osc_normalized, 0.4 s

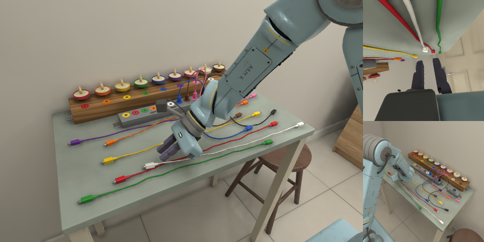R 483 262 838, 11 75 -65, -99 15 0, 18. Base. Camera 91 419 1244, 71 -38 -60, -45 -89 2

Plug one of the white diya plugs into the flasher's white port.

[0.012, 0.048, -0.028, 0.002, -0.001, -0.015, 0.51, 0.000, 0.000, 0.000]
